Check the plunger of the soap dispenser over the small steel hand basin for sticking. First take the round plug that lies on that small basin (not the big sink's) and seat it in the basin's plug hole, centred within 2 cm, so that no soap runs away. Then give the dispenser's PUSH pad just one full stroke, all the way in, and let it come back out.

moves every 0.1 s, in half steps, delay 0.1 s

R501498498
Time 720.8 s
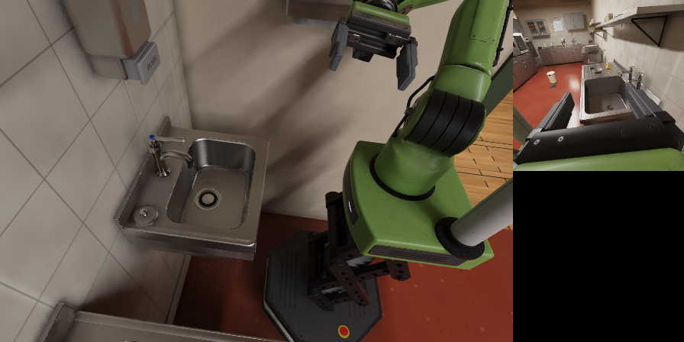C551 R545551341475514404403489523094e619535414

R501502498
R500512500e500514500
R500524500e500528500
R500536500e500542500
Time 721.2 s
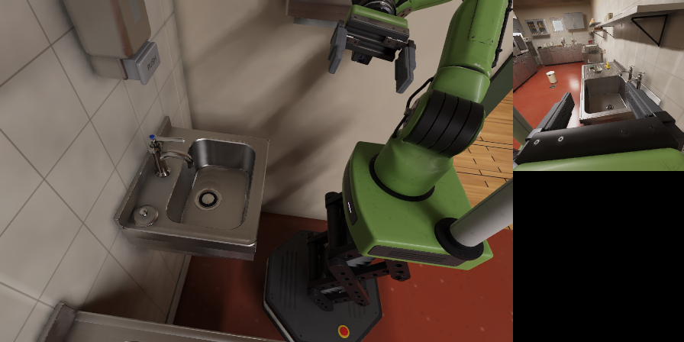C551 R545555341475514404403489523094e619538414

R501544498e500546500
R501554498e499548502
R503548499e500544500
R502540501e500542500
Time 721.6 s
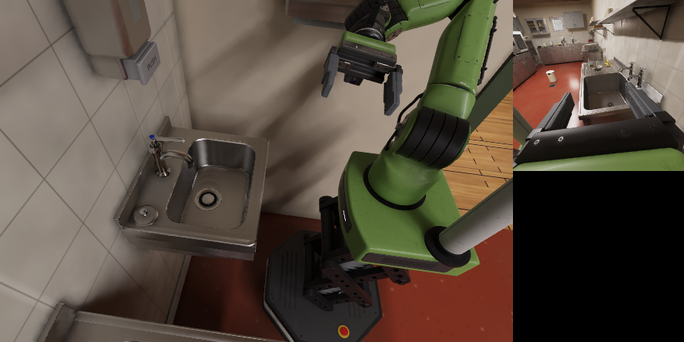C551 R545566341475514404403489523094e619548414

R500538500e500540500
R501538498e500540500
R501536498e501538498
R500536500e501540498
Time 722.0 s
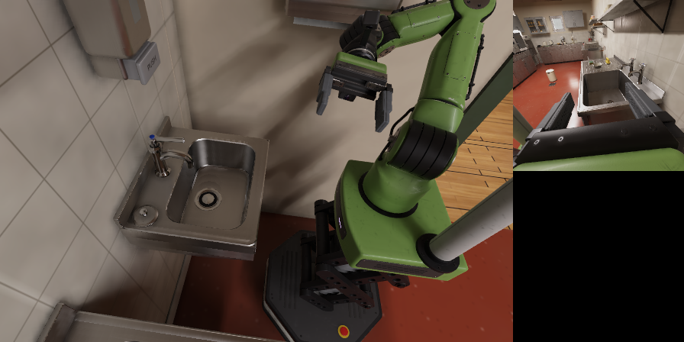C551 R545574341475514404403489523094e619557414

R500540500e500542500
R501542498e500542500
R501540498e500542500
R500538500e500542500
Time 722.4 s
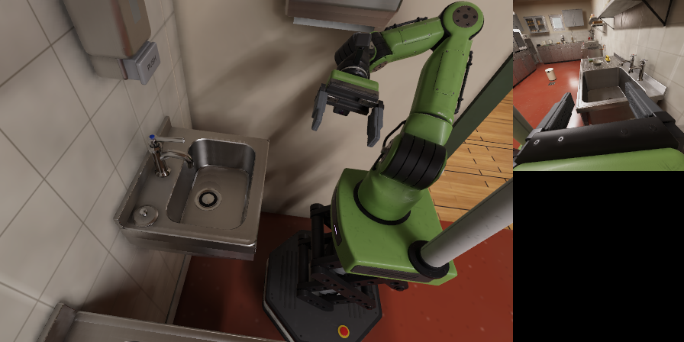C551 R545583341475514404403489523094e619566414

R500540500e500542500
R500536500e501540498
R501526498e502538496
R503512499
